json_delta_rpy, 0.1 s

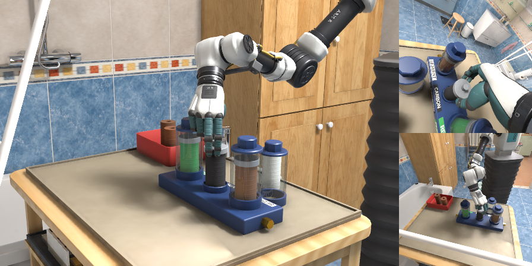R 541 -390 946, 0 0 -100, 91 42 0, 52, tips 16 12 125, 24 79 126, 6 78 125, -10 41 56, -22 42 50. Base. Camera 1429 112 1244, -83 -50 -25, -52 85 0

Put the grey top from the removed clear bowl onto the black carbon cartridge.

{"arm": {"position": {"x": -0.1, "y": 0.3, "z": 3.2}, "grip": 0.69, "thumb": {"thumb_x": -0.6, "thumb_y": 1.3, "thumb_z": 0.4}, "index": {"index_x": -0.5, "index_y": -1.0, "index_z": 0.0}, "ring": {"ring_x": 0.0, "ring_y": -0.4, "ring_z": 1.8}, "little": {"little_x": 0.5, "little_y": -0.6, "little_z": 2.6}}}
